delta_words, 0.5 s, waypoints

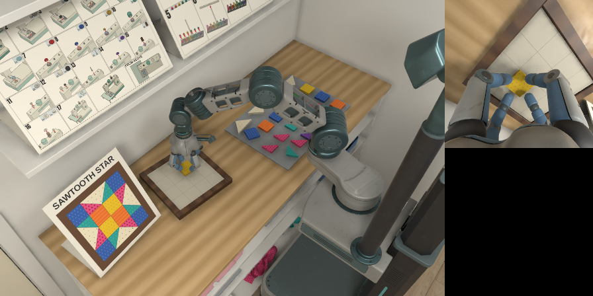R -138 1173 935, -1 100 0, -75 -1 -66, 42, tips 0 -31 157, 30 0 158, 0 30 157, -30 0 158. Base. Camera 1229, 0 76 65, 100 1 0

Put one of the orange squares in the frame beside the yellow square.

R right 144 up 12 away 104 ccw 3 tipright 1 open 3t500499500i502500500m500502500r498500500 B500500500
